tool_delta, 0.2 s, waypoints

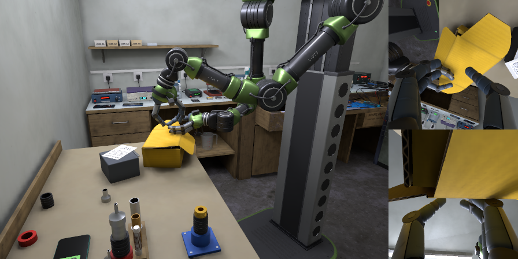R -101 371 1067, -95 18 -27, 30 23 -92, 24, tips 0 -22 146, 12 18 145, -12 20 147. L -89 303 948, 16 95 28, -93 24 -28, 45, tips 0 32 146, 12 -31 147, -12 -30 146. Base. Camera 485, 0 34 94, 100 0 0

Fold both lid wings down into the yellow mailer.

R503502501500500499506t500501500i500512502m500500500 L500500500500500500501t500500500i500500500m500500500 B500500500
